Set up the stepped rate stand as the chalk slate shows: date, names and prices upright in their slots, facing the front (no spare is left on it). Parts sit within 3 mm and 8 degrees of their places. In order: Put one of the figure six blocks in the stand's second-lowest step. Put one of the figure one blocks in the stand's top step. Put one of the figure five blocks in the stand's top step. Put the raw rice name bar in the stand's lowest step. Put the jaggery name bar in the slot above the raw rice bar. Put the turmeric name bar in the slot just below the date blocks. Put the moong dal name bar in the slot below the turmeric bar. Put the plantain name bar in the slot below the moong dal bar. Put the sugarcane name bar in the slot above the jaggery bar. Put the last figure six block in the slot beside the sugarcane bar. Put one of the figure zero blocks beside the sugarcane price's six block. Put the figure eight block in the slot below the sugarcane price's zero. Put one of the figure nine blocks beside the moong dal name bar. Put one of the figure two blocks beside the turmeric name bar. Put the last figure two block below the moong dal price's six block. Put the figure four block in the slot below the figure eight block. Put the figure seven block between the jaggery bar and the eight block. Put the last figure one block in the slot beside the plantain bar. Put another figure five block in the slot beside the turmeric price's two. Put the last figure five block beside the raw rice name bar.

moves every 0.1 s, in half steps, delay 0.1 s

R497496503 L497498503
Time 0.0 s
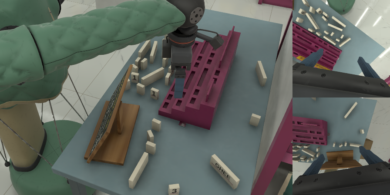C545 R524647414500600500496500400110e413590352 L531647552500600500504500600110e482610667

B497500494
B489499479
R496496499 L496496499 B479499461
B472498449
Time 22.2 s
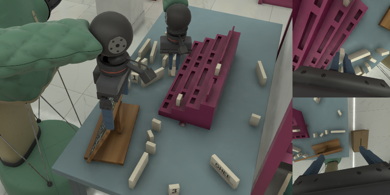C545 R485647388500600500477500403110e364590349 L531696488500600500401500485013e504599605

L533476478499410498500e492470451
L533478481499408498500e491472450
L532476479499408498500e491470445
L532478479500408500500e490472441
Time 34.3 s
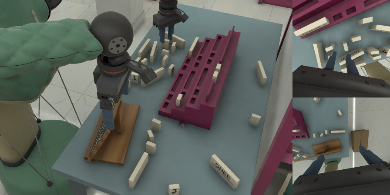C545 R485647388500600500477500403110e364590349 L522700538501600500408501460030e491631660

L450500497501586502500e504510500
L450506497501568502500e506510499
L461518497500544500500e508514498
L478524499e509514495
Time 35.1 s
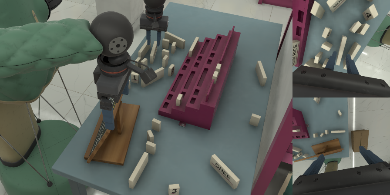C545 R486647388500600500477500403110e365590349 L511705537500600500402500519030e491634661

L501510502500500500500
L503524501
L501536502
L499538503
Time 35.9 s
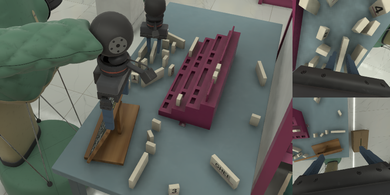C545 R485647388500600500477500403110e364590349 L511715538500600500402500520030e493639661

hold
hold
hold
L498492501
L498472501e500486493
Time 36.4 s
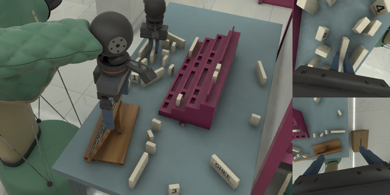C545 R485647388500600500477500403110e364590349 L511715538500600500402500520013e493639661

L503446501500496500500e495474496
L526430501500476500500e496470493
L552428502500452500500e500472488
L562448503500426500500e504476484
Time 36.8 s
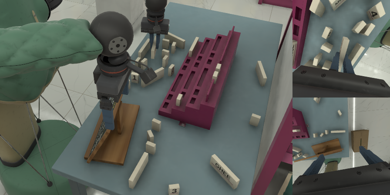C545 R485647388500600500477500403110e364590349 L515705537500600500400500509013e491632660

L559472502500410500500e508482482
L553488503502404499500e511486479
L550490503500402500500e511486479
L548490502499402498500e511488479
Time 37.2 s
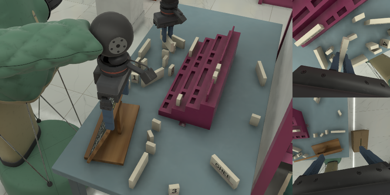C545 R486647388500600500477500403110e365590349 L527699538499600500415500447013e492629658

L549488501499402498500e510484478
L552488502500400500500e512484474
L552490502500400500500e512484474
L550492503502400499500e514486473
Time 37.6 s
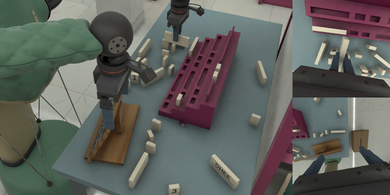C545 R485647388500600500477500403110e364591349 L538698538499600500470499405013e493625654

L549490501502400499500e515484470
L549490501500402500500e513482471
L550488503499402498500
L550490503499402498500
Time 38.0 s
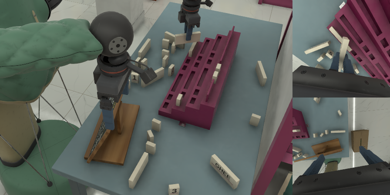C545 R485647388500600500477500403110e364591349 L549696537500600500540500408013e494621650

L553490503500404500500e516484465
L561494501500414500500
L564498502500430500500
L546512503500458500500
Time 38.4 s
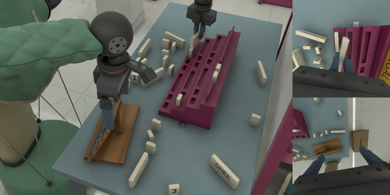C545 R485647388500600500477500403110e364590349 L561695537500600500587500451013e497618644

L524522502
L507516503501496497500
L499504503
hold
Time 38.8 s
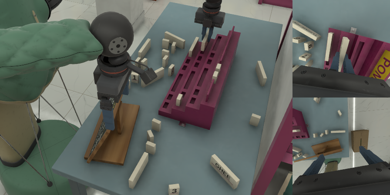C545 R486647388500600500477500403110e364591348 L566699538500600500593500463013e498619643

hold
L498502501500502500500
L498506501499502498500
L498516501
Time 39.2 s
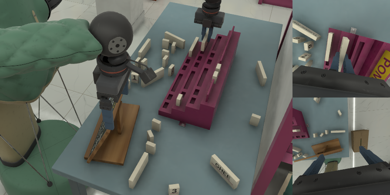C545 R485647388500600500477500403110e364591348 L566699537500600500593500463013e499619642

L498522501
L498522501
L498516501
hold
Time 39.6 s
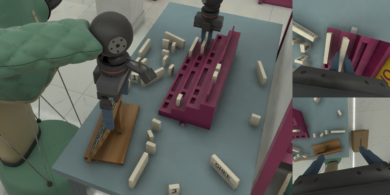C545 R485647388500600500477500403110e364591348 L566704537501600500593499462013e500621642

hold
hold
L499498503500500500514
hold
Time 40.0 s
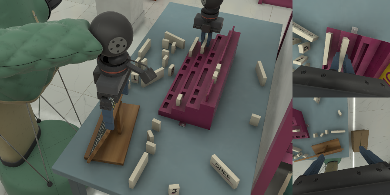C545 R485647388500600500477500403110e364591348 L566705537501600500593499462021e500622642

hold
hold
L497484502
L497460502e499486491
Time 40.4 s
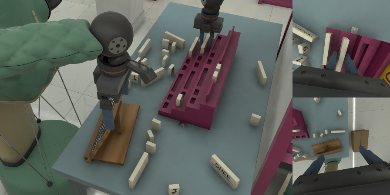C545 R485647388500600500477500403110e364591348 L566704537501600500593499462027e499621642

L486442511500514500500e489482504
L464442529500538500500e478492529
L447460541500564500503e474508546
L446484542500584500500e479522547
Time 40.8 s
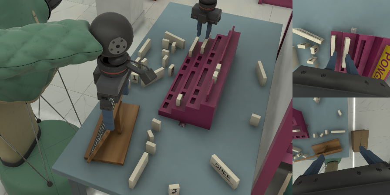C545 R485647388500600500477500403110e364591349 L560693542501600500580499441027e494619649

L451506539501594502500e485532541
L453512538501598502500e486534539
L454512537501596502500e483532538
L452510536500600500500e481532539
